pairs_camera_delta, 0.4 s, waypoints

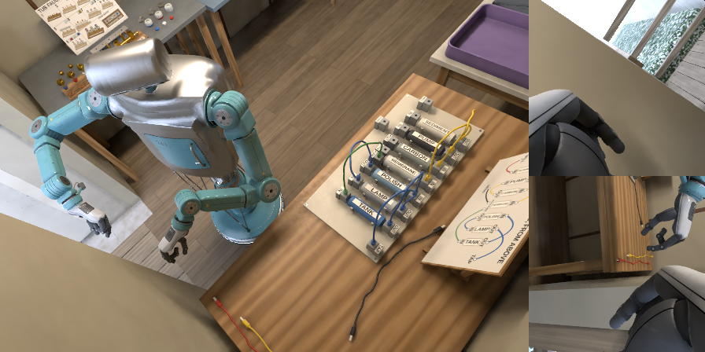R -599 211 1126, 3 86 52, 95 14 -29, 18, tips 15 24 124, 15 70 125, 7 43 74. L -294 274 1046, 16 73 66, 74 -53 40, 17, tips 15 -24 124, 16 -69 125, 6 -43 74. Base. Camera 1147, -20 -46 -87

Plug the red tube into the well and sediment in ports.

R: position x=+0 y=+0 z=+0 grip=-1 thumb thumb_x=+0 thumb_y=+0 thumb_z=+0 index index_x=+0 index_y=+0 index_z=+0 middle middle_x=+0 middle_y=+0 middle_z=+0 | L: position x=+94 y=+96 z=-25 rotation rx=+13.3 ry=-0.2 rz=-3.2 grip=-1 thumb thumb_x=+0 thumb_y=+0 thumb_z=+0 index index_x=+0 index_y=+0 index_z=+0 middle middle_x=+0 middle_y=+0 middle_z=-1 | base forward=+0 left=+0 turn_left=+0.0
